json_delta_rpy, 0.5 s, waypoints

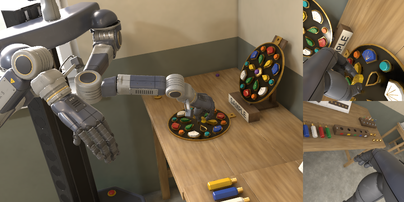R 478 -350 313, 0 0 -100, 100 0 0, 96, tips 15 -12 123, 21 106 124, 4 106 125, -13 107 122, -28 104 102. L 481 239 51, -25 30 -92, -76 -64 0, 5, tips 15 -33 124, 17 -61 125, 6 -45 63, -10 -42 56, -22 -42 51. Base. Camera 969 -790 752, -51 72 -47, 84 52 -12

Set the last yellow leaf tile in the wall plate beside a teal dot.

{"right": {"position": {"x": 0.0, "y": 0.3, "z": 0.1}, "rotation": {"roll": 0.0, "pitch": -0.1, "yaw": 0.0}}, "left": {"position": {"x": 4.4, "y": -17.0, "z": -16.4}, "rotation": {"roll": -0.4, "pitch": 0.0, "yaw": 2.0}, "grip": 0.00, "thumb": {"thumb_x": 2.2, "thumb_y": -6.9, "thumb_z": -2.0}, "index": {"index_x": -0.2, "index_y": 6.9, "index_z": -1.9}, "middle": {"middle_x": 0.0, "middle_y": 0.0, "middle_z": -0.1}, "ring": {"ring_x": 0.0, "ring_y": -1.0, "ring_z": 0.0}, "little": {"little_x": 0.6, "little_y": 0.8, "little_z": 0.4}}, "base": {"forward": 0.2, "left": -0.1, "turn_left": 0.0}}
